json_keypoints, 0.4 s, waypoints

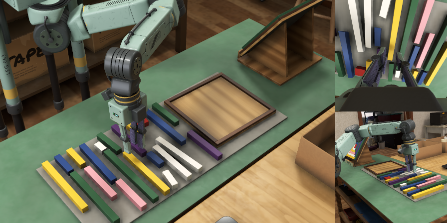R 686 -61 880, 7 0 -100, 13 -99 1, 24. Base. Camera 1419 -580 1769, -57 50 -66, 66 75 0
{"arm": {"points": [678.0, -60.9, 1000.1, 683.2, -39.0, 880.2, 689.0, -83.1, 880.7]}, "base": [0.0, 0.0, 0.000]}

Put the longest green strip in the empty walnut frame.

{"arm": {"points": [719.8, -99.8, 968.5, 720.3, -77.1, 848.6, 719.8, -121.6, 848.4]}, "base": [-0.2, -0.1, 0.000]}
